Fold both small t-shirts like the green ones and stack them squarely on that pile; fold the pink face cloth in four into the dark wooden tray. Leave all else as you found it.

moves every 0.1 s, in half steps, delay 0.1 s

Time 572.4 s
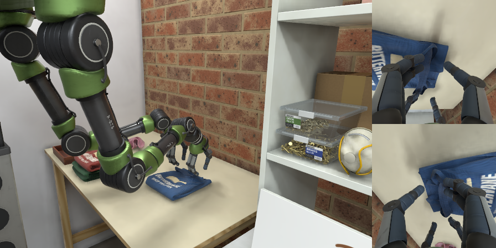C516 R512629524507599516420515442038t500472646i512527647m488527647e451589433 L490629548517598503565487575038t500528645i512473646m488473647e391587501

R457522490530494494500 L487522459500506470500
R465534496527498495500 L492534465500504472500
R479540499521498495500 L498540478501502479500
R490538503513500494500 L500538489503500486500
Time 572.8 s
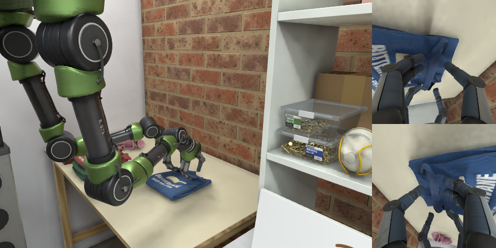C516 R505633523509594532422526443038t500472646i512527647m488527647e444592422 L488633542533595502565476572038t500528645i512473646m488473647e380591496

R499526502 L501526496
hold
R500504500
hold
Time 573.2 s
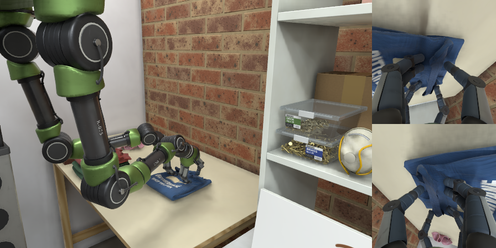C516 R505637523511593535423530444038t500472646i512527647m488527647e442592419 L489637541537593504563472572038t500528645i512473646m488473647e377592495

hold
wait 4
R505496504 L506496507
R511494510 L515494512
R517492517500502500500 L521492518
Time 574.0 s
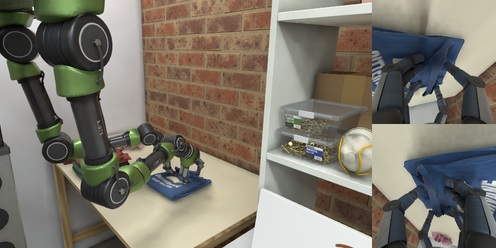C516 R505637523511593535423530444038t500472646i512527647m488527647e442592419 L489637542537593504563472572038t500528645i512473646m488473647e377592495

R522494521 L523494519498500499500
R526496522 L526496522
R527498525 L529496526
R532498529 L532496529
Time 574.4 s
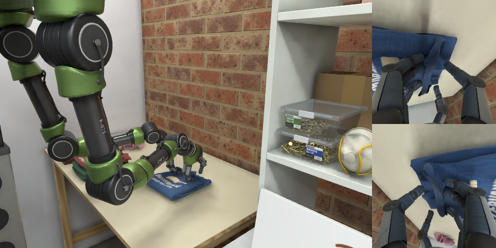C516 R509636527511593535422530445038t500472646i512527647m488527647e445592423 L493636545537593503563473572038t500528645i512473646m488473647e381591497

R535498532 L535498532
R540500536 L539500538
R544500537499500502500 L541502539499500502500
R541498532497500503500 L539498538499502504500
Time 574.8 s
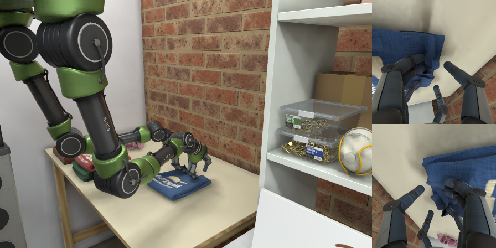C516 R514636531511593535422530445038t500472646i512527647m488527647e449590429 L498636549537593503563473572038t500528645i512473646m488473647e388588500

R537492526492500504500 L532492535499502508500
R531478516483500505500 L519476530500500517500
R525462507476500506500 L508462524500500523500
R515458495474502507500 L494460515499498527500
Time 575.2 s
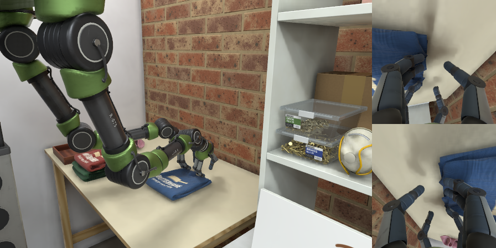C516 R521636536509594532422527444038t500472646i512527647m488527647e455587437 L504636556534594502565475572038t500528645i512473646m488473647e396585505

R506464485474504507500 L485466507499496527500
R496474475476506508500 L475474499499494525500
R490480471478506507500 L470480493498492523500
R485486467480508508500 L466484488497490520500
